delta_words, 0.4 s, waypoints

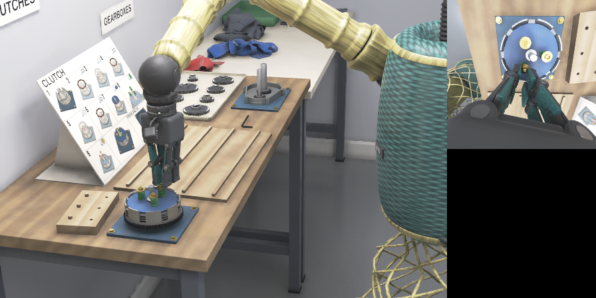R -151 693 1495, -1 100 0, -84 0 54, 14. Base. Camera 793, -1 39 92, 100 3 0

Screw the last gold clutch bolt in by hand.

R left 13 down 2 away 2 ccw 40 close 14 B500500500
